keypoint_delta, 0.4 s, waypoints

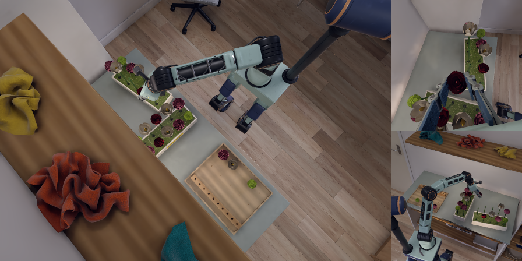R -236 911 342, -47 87 17, 35 0 94, 40. Base. Camera 1260, 0 98 18, 100 0 0

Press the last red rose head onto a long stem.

R420535580500499517506499504 B500500500
